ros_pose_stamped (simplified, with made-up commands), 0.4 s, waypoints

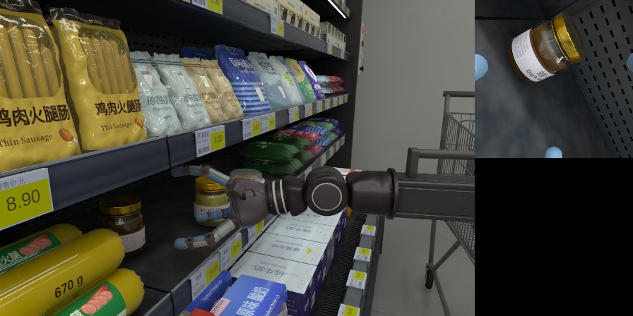R 525 776 84, 51 83 -23, 80 -36 49, 125, tips 0 -68 146, 65 37 147, -59 34 147. Camera -92 919 319, 91 -35 -21, -36 -93 1
pose: {position: {x: 0.5255, y: 0.7763, z: 0.0843}, orientation: {x: -0.562, y: -0.546, z: -0.603, w: 0.151}}
gripper: {position: 0.1247}
thumb: {thumb_x: 0.0000, thumb_y: -0.0683, thumb_z: 0.1464}
index: {index_x: 0.0646, index_y: 0.0374, index_z: 0.1468}
middle: {middle_x: -0.0591, middle_y: 0.0340, middle_z: 0.1468}

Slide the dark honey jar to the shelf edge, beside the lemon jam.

pose: {position: {x: 0.5299, y: 0.8088, z: 0.0839}, orientation: {x: -0.557, y: -0.551, z: -0.601, w: 0.157}}
gripper: {position: 0.1205}
thumb: {thumb_x: 0.0000, thumb_y: -0.0682, thumb_z: 0.1464}
index: {index_x: 0.0587, index_y: 0.0341, index_z: 0.1469}
middle: {middle_x: -0.0584, middle_y: 0.0340, middle_z: 0.1462}
